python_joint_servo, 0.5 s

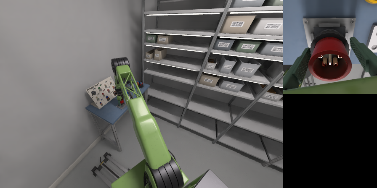R joints 9 62 86 0 31 131, 960 -143 53, 0 0 -100, 65 -76 0, 88. Torso joints 865. Base. Camera 13 148 939, 66 -43 -61, -54 -84 0
arm.servo_j([0.157, 1.088, 1.509, -0.005, 0.543, 2.284])
arm.gripper.move(0.088)
torso.move(0.865)
base.move(0.000, 0.000, 0.000)

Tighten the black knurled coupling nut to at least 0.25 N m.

arm.servo_j([0.157, 1.086, 1.510, -0.001, 0.540, 1.461])
